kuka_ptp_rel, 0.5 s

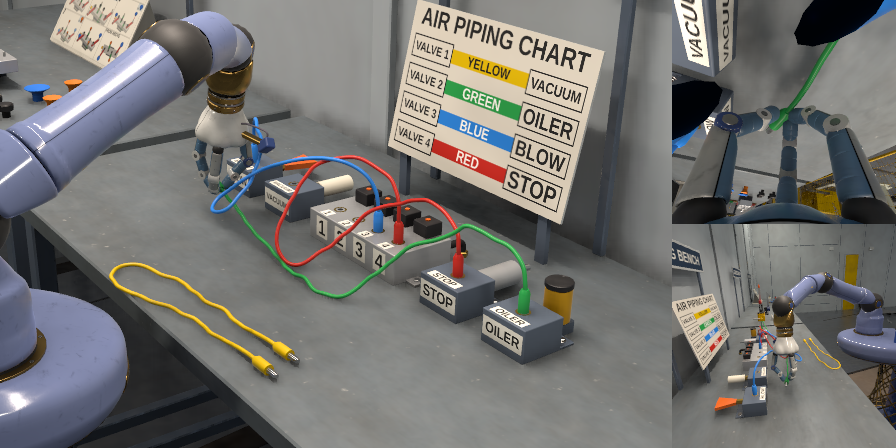R joints -33 65 51 60 142 -64 58, 383 550 54, -9 21 -97, -96 -27 3, 8, tips 0 -14 145, 10 8 144, -1 9 142. Torso joints 531. Base. Camera 273 -1147 714, 17 90 -40, 98 -18 1

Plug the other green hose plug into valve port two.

PTP_REL {A1 2.01, A2 -12.06, A3 -2.32, A4 22.72, A5 -8.72, A6 10.82, A7 3.50}
GRIP(19.1)
SET_thumb({thumb_x 0.0, thumb_y 4.7, thumb_z -3.8})
SET_index({index_x -4.8, index_y -2.9, index_z -6.7})
SET_middle({middle_x 4.8, middle_y -3.0, middle_z -5.9})
